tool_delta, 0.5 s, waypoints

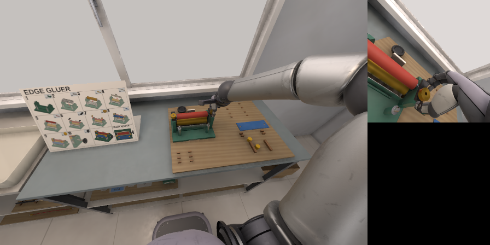R 140 409 431, 0 100 -1, 8 1 100, 35, tips 13 15 104, 21 62 105, 5 63 105, -8 34 51. Base. Head -8 49. Camera 1330, 0 75 66, 100 0 0

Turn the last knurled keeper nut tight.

R500501500499499376501t499500500i500500500m501500500r500500504 B500500500
